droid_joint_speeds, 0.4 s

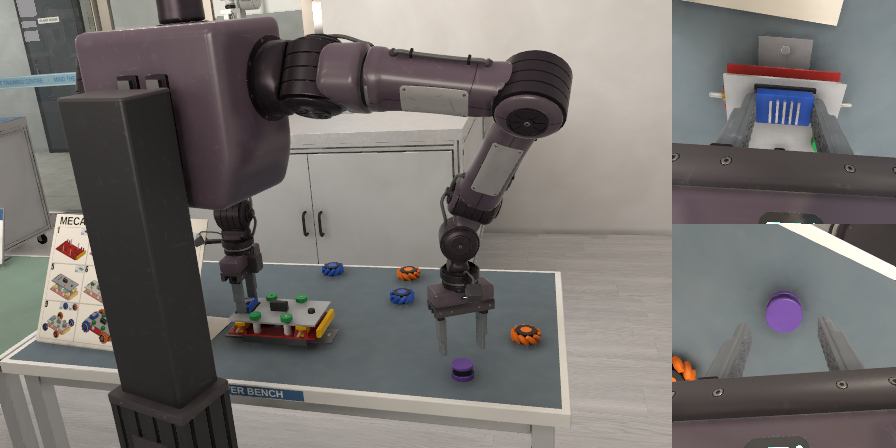R joints 64 80 -115 113 -43 -22 74, 271 -359 868, 0 0 -100, -66 75 0, 62. L joints 75 35 -127 118 -52 -31 -91, 265 136 876, 1 0 -100, 97 23 1, 49. Torso joints 884. Base. Camera -735 -740 1482, 80 50 -32, 50 -86 -9

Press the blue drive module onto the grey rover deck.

[0.01, -0.01, 0.01, -0.01, -0.02, 0.01, 0.01, 0.44, -0.09, 0.01, 0.03, -0.09, 0.04, -0.02, -0.09, 0.64, -0.001, 0.000, 0.000, 0.000]
